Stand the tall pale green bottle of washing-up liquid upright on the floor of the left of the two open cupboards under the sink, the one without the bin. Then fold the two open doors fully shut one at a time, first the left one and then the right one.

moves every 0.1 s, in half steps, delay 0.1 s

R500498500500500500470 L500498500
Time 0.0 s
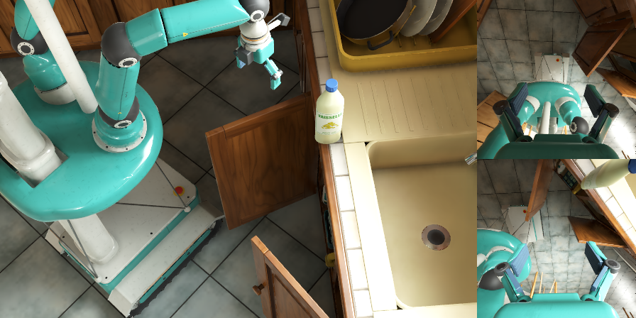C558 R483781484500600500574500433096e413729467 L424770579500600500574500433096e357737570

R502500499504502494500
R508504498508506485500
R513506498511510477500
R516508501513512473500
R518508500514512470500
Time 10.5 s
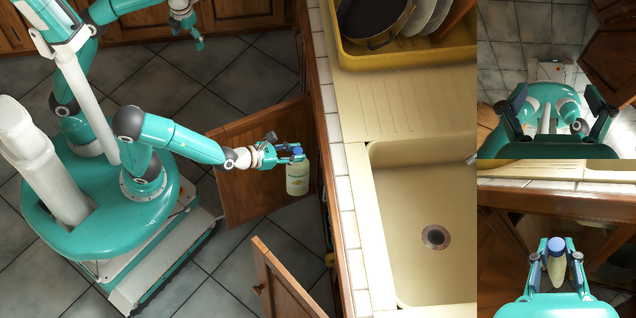C558 R506870481588538529531500405028e398802467 L424850579500600500574500433096e357813570

R499534498e498540501 L500536500e500540500
R500532500e498540501 L498534501e502540499
R500526500e494538501 L499528498e504542498
R498518501e492534502 L499522498e505536497
R497510499e496522502 L500514500e502524499
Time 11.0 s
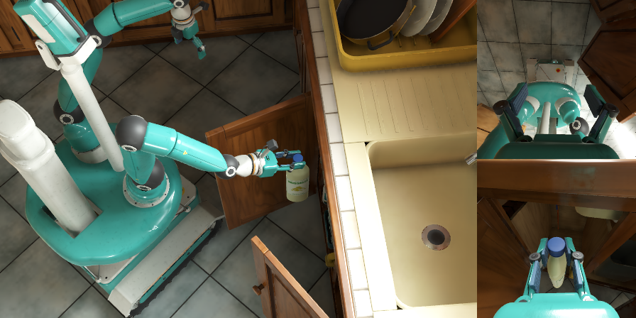C558 R506880481588538529531500405028e398813467 L424859579500600500575500433096e357825570

R497504499e500510500 L498508501e500510500
R499500498
hold
hold
R504528500
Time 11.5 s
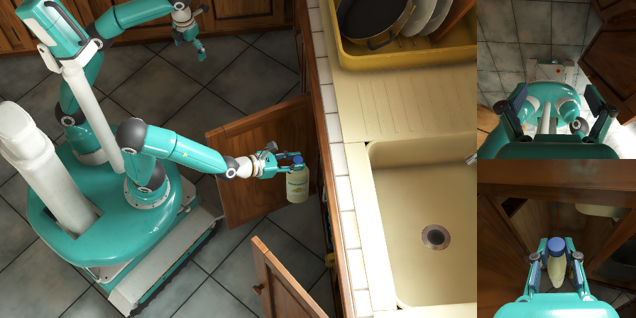C558 R506881481588538529531500405028e397816467 L424861579500600500574500433096e357828570

R511560499
R520582499
R524588499
R531592500
R535592502
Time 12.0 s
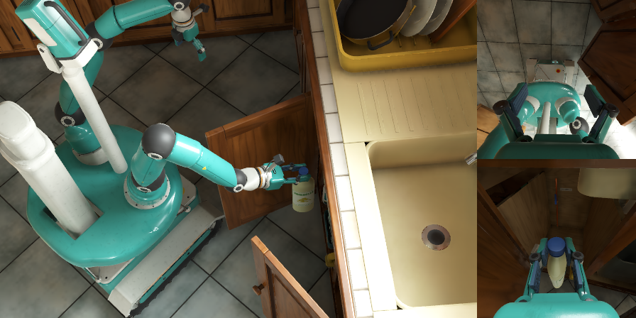C558 R512901481588537529531499405028e414820465 L424861579500600500574500433096e357828570

R538590503
R539588502
R538588501
R538588501
R539588502
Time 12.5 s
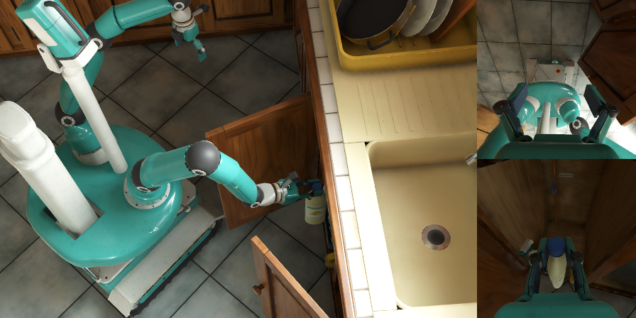C558 R523927482588537529531499405028e441837461 L424861579500600500574500433096e357828570

R542588503
R548582502
R557576502
R570564505
R580554507
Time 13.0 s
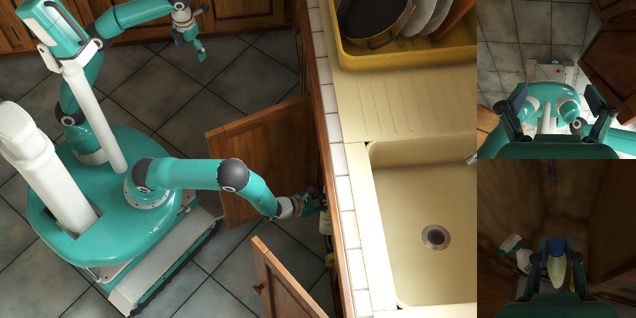C558 R537952482588537529531500405028e459860460 L424861579500600500574500433096e357828570

R589536506
R595524506
R598512506
R595508506
R588506505
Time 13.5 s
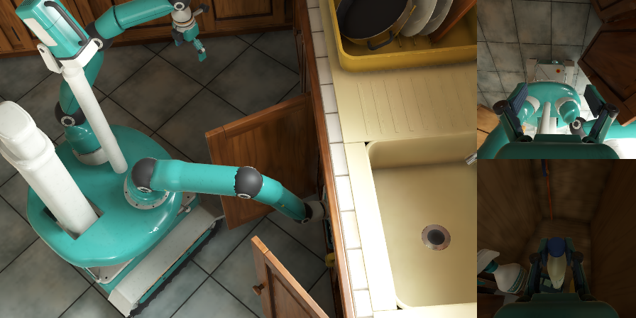C558 R563962484588538529531500405028e468880465 L424861579500600500574500433096e357828570

R574510505
R548524502
R525536501
R511540499
R504534498
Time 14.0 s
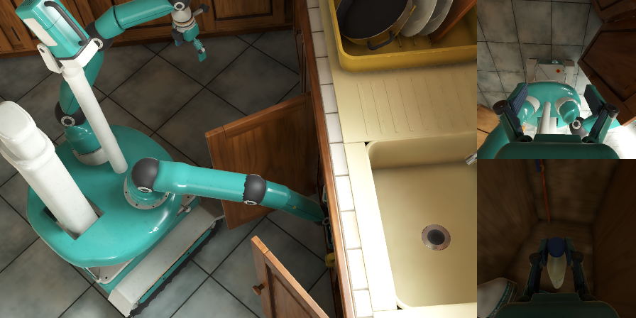C558 R577971485588538529531500405028e471901469 L424861579500600500574500433096e357828570

R499528498
R500522500
R500518500
R497516499
R499512498
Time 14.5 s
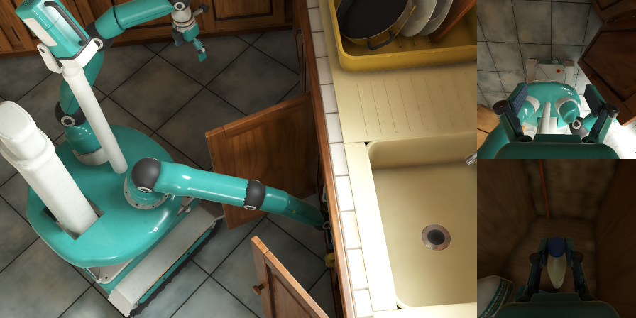C558 R577980485588538529531500405028e470912471 L424861579500600500574500433096e357828570

R500510500
R500502500
hold
hold
R500502500500500500527
